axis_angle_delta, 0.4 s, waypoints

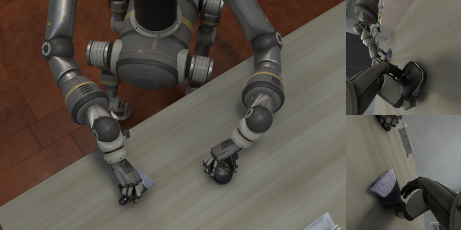R 818 79 20, 47 -8 -88, 47 86 18, 30, tips 12 18 104, 20 61 105, 5 60 105, -8 34 56, -18 33 50. L 694 329 19, 47 12 -88, -18 98 4, 58, tips 13 -6 105, 18 -76 105, 3 -76 105, -10 -71 102, -22 -69 93. Camera 1360 307 1502, -48 -9 -87, -18 98 0

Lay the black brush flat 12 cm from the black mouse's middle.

right position: 0.0 0.0 -0.4; rotation: 0.98 0.21 0.05 0.1; gripper: 2.2; thumb: 0.0 0.4 0.0; index: 0.0 -0.4 0.0; middle: 0.0 -0.4 0.0; ring: 0.0 0.0 -0.1; little: 0.0 0.0 0.0
left position: 0.0 0.0 -0.2; rotation: 0.48 0.87 0.07 0.1; gripper: 4.3; thumb: 0.1 -2.1 -0.2; index: 0.0 1.2 0.0; middle: 0.0 1.0 -0.1; ring: 0.0 0.1 0.0; little: -0.1 -0.3 -0.1
